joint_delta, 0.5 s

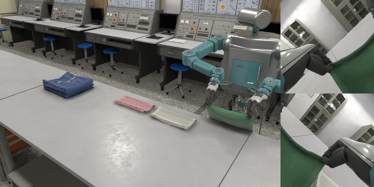R joints 84 25 -92 98 10 -69 88, 633 -57 954, 48 4 -88, 88 6 48, 0, tips 16 35 125, 22 48 125, 5 46 125. L joints 66 41 -69 106 9 -61 68, 634 169 954, 48 -3 -88, -88 7 -48, 0, tips 16 -33 125, 22 -48 125, 4 -46 125. Torso joints 286. Base. Camera 1854 376 1598, -72 -55 -42, -61 79 0

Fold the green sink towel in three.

R491451495342431609523500t503536482i496477487m500490494 L503436510342431616509501t503464483i496524487m501511493 T499 B500500500
